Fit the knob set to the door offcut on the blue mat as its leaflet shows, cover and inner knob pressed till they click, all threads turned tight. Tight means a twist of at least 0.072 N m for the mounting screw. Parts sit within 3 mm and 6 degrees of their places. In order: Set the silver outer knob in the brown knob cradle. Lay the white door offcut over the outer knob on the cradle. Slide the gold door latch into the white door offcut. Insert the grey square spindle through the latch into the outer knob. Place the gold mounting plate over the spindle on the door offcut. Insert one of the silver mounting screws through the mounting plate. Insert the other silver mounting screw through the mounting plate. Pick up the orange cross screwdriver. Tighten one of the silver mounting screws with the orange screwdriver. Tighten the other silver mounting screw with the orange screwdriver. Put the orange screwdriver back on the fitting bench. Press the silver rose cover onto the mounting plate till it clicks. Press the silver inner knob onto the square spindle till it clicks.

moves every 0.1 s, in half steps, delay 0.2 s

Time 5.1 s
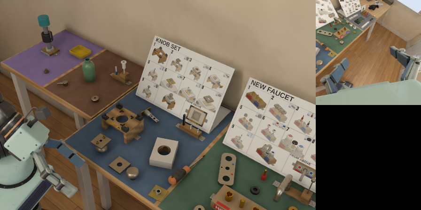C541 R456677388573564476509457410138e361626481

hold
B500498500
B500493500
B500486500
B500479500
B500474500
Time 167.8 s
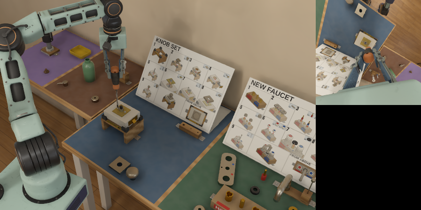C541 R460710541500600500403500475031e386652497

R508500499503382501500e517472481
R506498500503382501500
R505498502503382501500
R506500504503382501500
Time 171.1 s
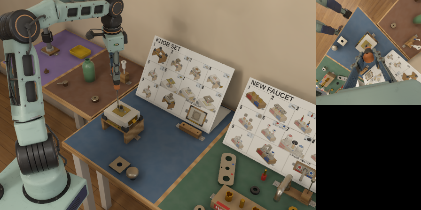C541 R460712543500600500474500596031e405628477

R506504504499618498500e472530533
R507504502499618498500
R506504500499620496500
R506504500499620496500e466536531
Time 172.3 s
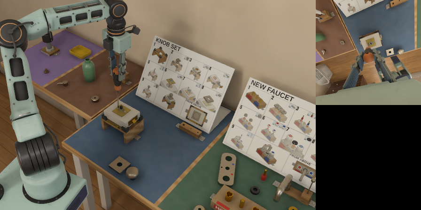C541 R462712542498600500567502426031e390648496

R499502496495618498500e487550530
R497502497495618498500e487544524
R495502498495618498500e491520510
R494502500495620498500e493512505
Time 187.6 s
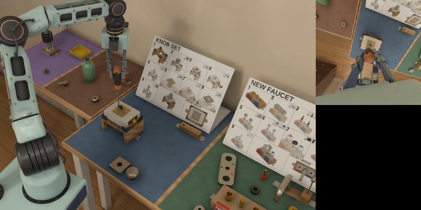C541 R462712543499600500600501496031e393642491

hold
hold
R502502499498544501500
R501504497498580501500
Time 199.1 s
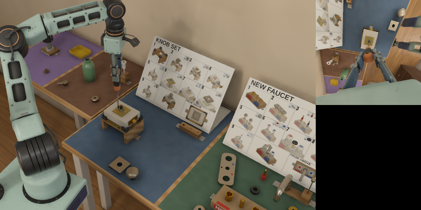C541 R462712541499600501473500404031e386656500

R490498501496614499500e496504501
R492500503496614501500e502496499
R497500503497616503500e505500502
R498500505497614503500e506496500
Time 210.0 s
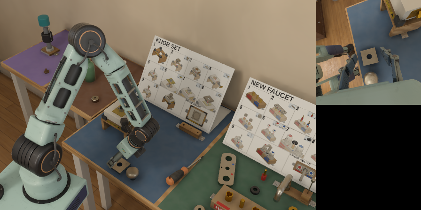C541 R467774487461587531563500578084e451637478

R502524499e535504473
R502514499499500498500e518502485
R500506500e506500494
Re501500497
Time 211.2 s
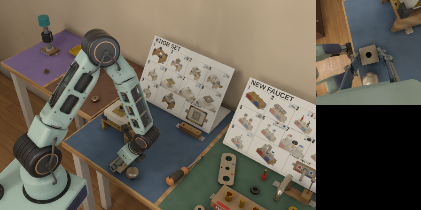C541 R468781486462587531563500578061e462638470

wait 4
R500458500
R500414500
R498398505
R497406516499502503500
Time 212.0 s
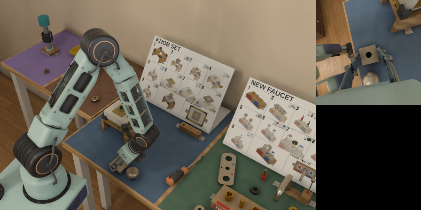C541 R468778486462587531563500578061e460636468

R499422532499522503500
R497440546500546500500
R495456559500558500500
R496464572502562499500
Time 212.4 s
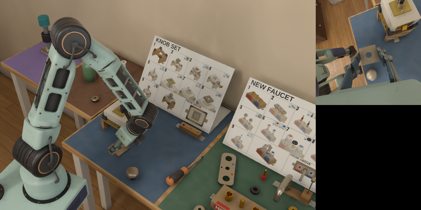C541 R468757490465587533569500573061e444623458

R497470575502562499500
R496472573502562499500
R496474573502564499500
R496478572502562499500
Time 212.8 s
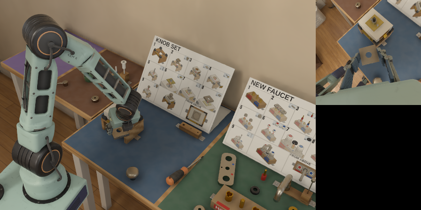C541 R466749505483587546594499535061e431617449

R497484565501556497500
R499488558499550498500
R499488551500546500500
R500492540502536499500
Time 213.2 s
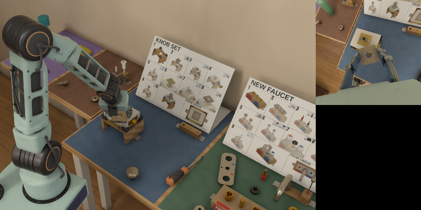C541 R465744520506587550599499489061e423615444

R500494530502530499500e471504525
R499496526500530500500
R497496529500530500500
R498504537502532499500
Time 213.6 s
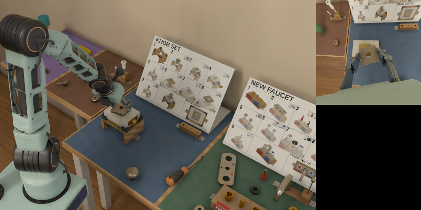C541 R465742529520586546592499462061e419616448

R498514541502532499500
R498514530499522498500
R498506513
hold
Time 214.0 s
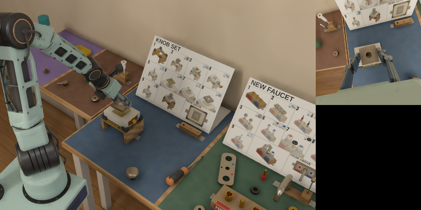C541 R464743537530586541581500441061e406620460

hold
R500500500
hold
hold
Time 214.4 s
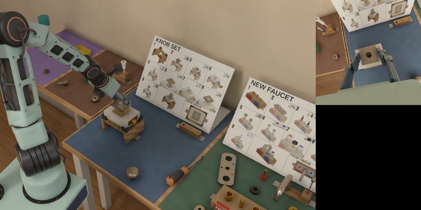C541 R464744539532586540579499439061e403621463

R497510499503500501500
R496522499503502503500
R497526499
R497526499
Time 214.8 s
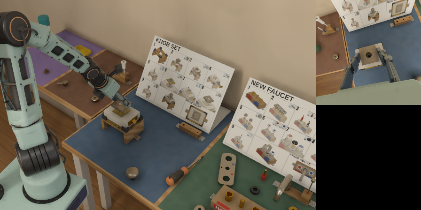C541 R464746539532586540579500438061e404621463

R497518499
hold
hold
hold
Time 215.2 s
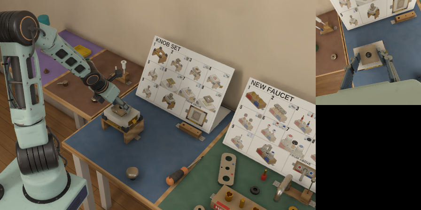C541 R464750539532586540578501438061e409622466

hold
R500502500
R500506500
R499510498
R499510498
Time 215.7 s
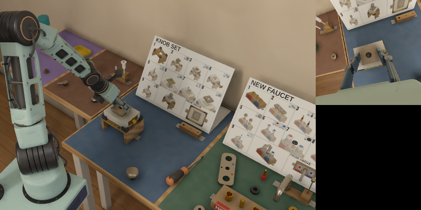C541 R463751539531586541578501438061e409622466

R500500500
hold
hold
hold
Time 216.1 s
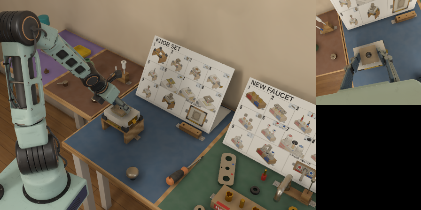C541 R463751539531586541578501438061e410622466

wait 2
R499500496
R496500495
R496502495
R497502499498500501500
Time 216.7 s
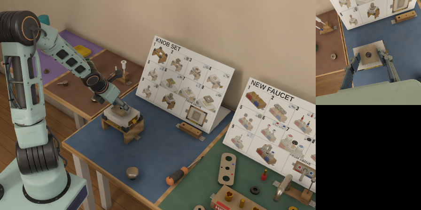C541 R464751538531586540578501438061e410622466

R498502501
R499502504
hold
R503504503
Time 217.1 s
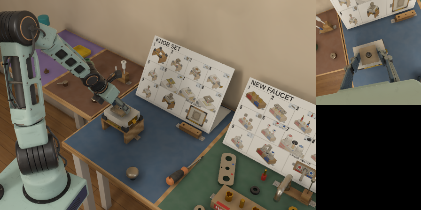C541 R463751538531586540578500438061e409622466

R504504501
R506504498
hold
R501504496
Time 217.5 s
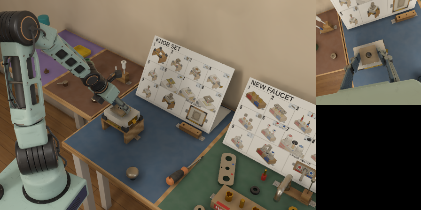C541 R463751538531586540579501438061e409622466

R498502494
R494500496
R495500498
R496502499
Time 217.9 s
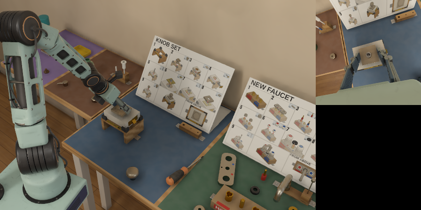C541 R464752538531586540578501438061e410622466

R498504501
R498506501
R497506499
R497508499
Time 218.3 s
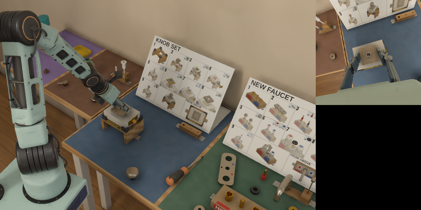C541 R464752538532586540578500438061e410622466

R497510499
R500500500500500500500
hold
hold
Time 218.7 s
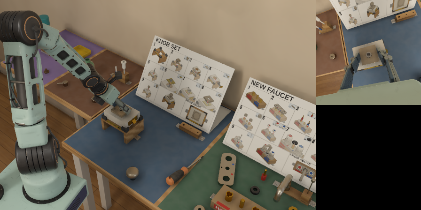C541 R464752538532586541578500438061e411622467

hold
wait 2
R497506499499500503500
R497514499
R497520499
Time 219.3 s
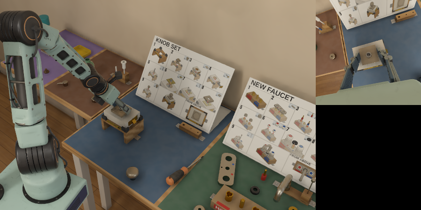C541 R464752538532586540578500438061e411622467

R497522499
R496524499
hold
hold
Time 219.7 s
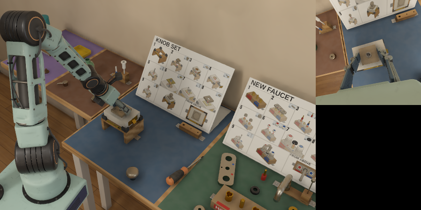C541 R464753538532585541578501438062e413622467

R497508499
R497498499
hold
hold
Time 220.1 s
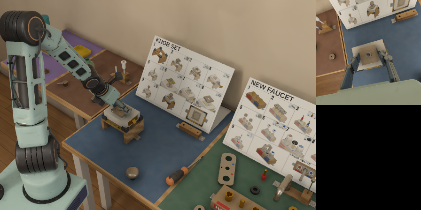C541 R464753538531586541578501438061e413622467

R497496497500500500500
hold
hold
R497498499
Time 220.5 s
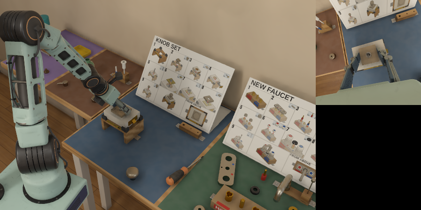C541 R464753538531586540578501438061e412622467

R499500498500500500500
hold
R499498498
hold
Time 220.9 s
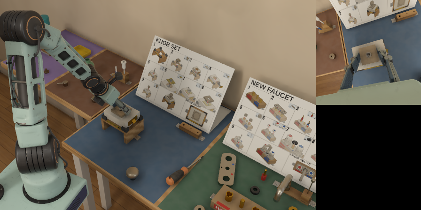C541 R464753538531586541578501438061e412622467

hold
R500500500
hold
hold
R499498498500500500515
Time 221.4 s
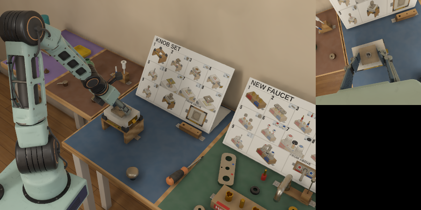C541 R464753538531586540578501438061e412622467

hold
hold
hold
R501502502
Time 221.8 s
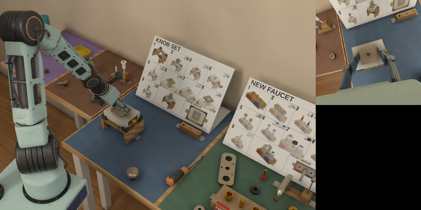C541 R463753538531586540578501438075e412622467

hold
hold
hold
R503474497
R508450493501502502500
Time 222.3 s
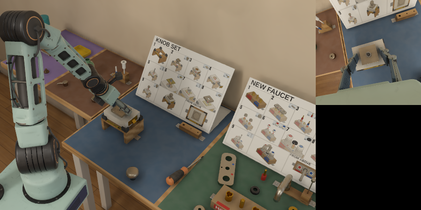C541 R463753538531586540578501438076e412622467

R518452485512518509500
R536470477521536516500
R537486478518534515500
R524494485512522511500
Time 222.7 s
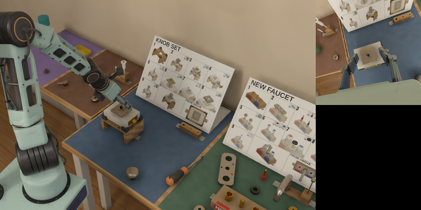C541 R465746537531586541577503436076e408620461

R515496488508516506500
R517496488508516506500
R515498488509516507500
R519498487508516506500e542496475
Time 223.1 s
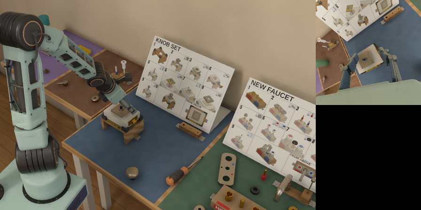C541 R472743533532584545559519422076e416618455

R517496488508514506500e541496471
R516496484509516507500e534496471
R513496483511516507500e524498472
R512498481511514507500e517498477
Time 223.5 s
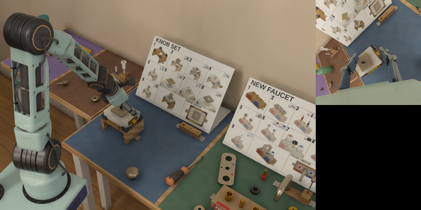C541 R475743530533582546548527417076e423617450

R512498481509514507500e514498480
R512498481509516507500e512498481
R514498478506518506496e507498483
R511500471502522506500e490498489
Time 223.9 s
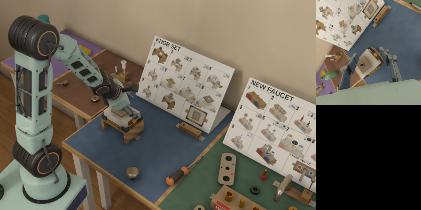C541 R478742526534581549537536414076e428616445

R509500465499524504500e475496496
R506500464498524505500
R510500462495526504500
R507502461492526503500
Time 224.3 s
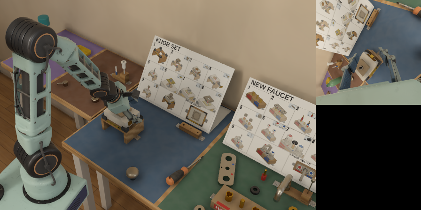C541 R481742520538581545521540411072e426615442

R502504463490524501500
R500504464488520502500
R502504463486520503500
R502504457486524503500
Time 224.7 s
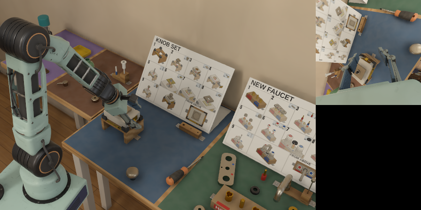C541 R482741511544583534503536407072e423615440

R496506434480536503500
R491508408473548503500
R488510394470554504500
R489514396470552504500
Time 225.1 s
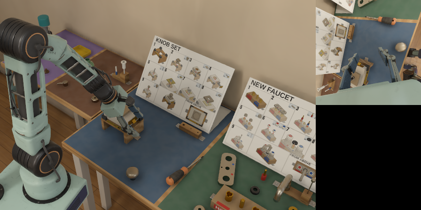C541 R482742500547587514483525405072e422615440

R490526412473546503500
R492540431479538501500
R495554457487522500500
R496564478e532522565
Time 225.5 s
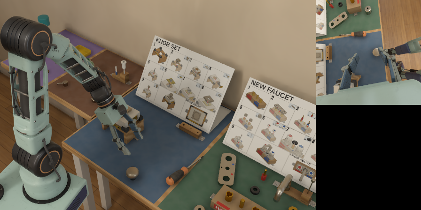C541 R479746479543588479448505415072e425616445

R499568492498502501500e530526568
R499564498
R500538500
R498512501
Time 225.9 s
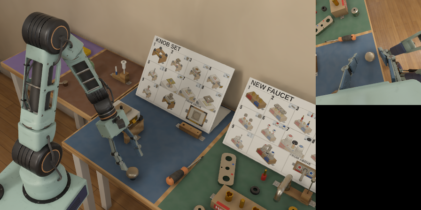C541 R479760473540586470440500420072e432621459

hold
hold
R501516504502500499500
R503532508504500499500
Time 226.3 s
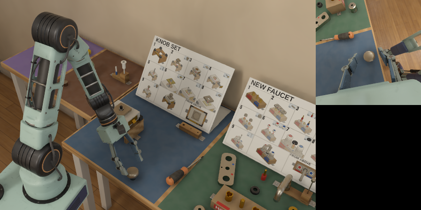C541 R479765473540586469440500420072e435623464

R503542508
R499542504
R499534503
R500522500
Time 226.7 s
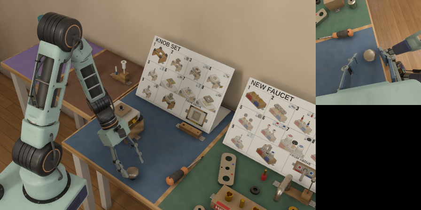C541 R479771474541586471440501420072e437627470

R500510500
hold
hold
R500500500500500500460
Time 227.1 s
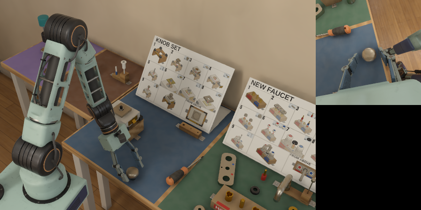C541 R479776474541586471440501420072e438630476

R500500500500500500460
R500500500500500500460
R500498500500500500460
R500500500500500500460
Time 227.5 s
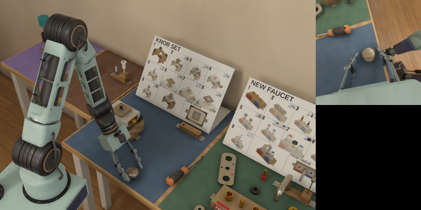C541 R479776474541586471440502420055e438630476

R500500500500500500490
R500500500500500500490
R500500500500500500490
hold
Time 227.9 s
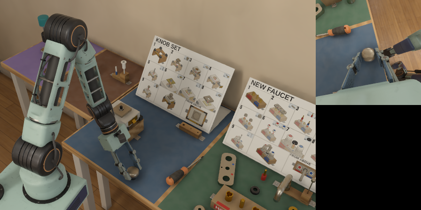C541 R479776474541587471440502420048e438630476

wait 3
R495468523500484500500
R491438548500466500500
R485430565500454500500
R484438576500448500500
R484444580500444500500
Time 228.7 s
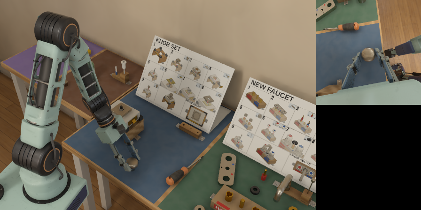C541 R478767481545587479454502411048e434625469

R482444581499444498500
R483446583501442497500
R482450581502444499500
R482452581500444500500
